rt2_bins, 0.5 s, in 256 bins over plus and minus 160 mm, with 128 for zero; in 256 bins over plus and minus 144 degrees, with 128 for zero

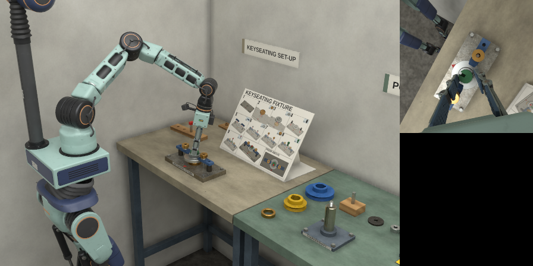R 510 -92 88, -13 16 -98, 71 70 2, 46. Base. Camera -692 -1642 988, 57 72 -39, 78 -62 -1

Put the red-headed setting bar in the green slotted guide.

0 136 140 150 129 129 123 169 128 128 128
